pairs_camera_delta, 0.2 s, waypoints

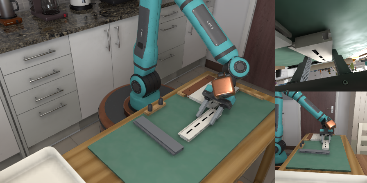R 255 100 951, -55 83 -10, 70 39 -61, 48. Camera 1377, -1 -84 -55

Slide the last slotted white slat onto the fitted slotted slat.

position x=+3 y=-1 z=+2 rotation rx=-0.1 ry=+0.0 rz=+0.1 grip=-7
